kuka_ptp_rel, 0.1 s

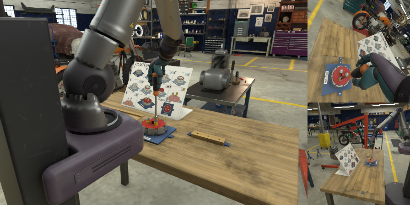R joints 23 29 36 108 29 31 -82, 495 148 241, -1 0 -100, 42 91 -1, 38, tips 15 21 124, 24 73 125, 7 73 125, -10 40 66, -22 39 60. Torso joints 797. Base. Camera -222 -419 489, 73 59 -34, 63 -78 0

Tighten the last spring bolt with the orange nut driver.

PTP_REL {A1 -1.27, A2 3.41, A3 0.71, A4 -5.01, A5 -4.48, A6 8.36, A7 -6.14}
GRIP(37.3)
